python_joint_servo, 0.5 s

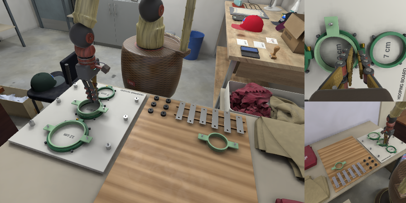R joints -6 9 39 104 0 27 76, 489 50 54, 0 0 -100, -94 -35 0, 10. Torso joints 214. Base. Camera 832 615 559, -62 -45 -64, -61 79 4
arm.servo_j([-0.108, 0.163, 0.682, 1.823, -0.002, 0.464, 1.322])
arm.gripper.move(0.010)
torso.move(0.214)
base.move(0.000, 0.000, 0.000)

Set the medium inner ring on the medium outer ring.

arm.servo_j([-0.109, 0.162, 0.684, 1.825, -0.004, 0.458, 1.315])
arm.gripper.move(0.050)
